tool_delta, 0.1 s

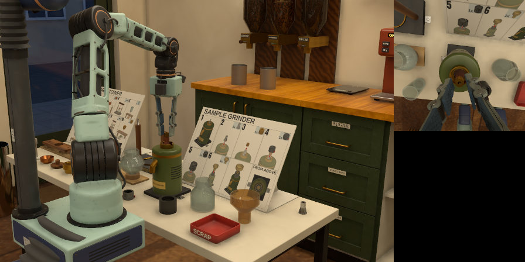R -103 421 1594, 0 100 0, 93 0 -37, 26. Base. Camera 656, 0 26 97, 100 0 0

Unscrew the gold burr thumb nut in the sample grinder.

R500500500500500500483 B500500500
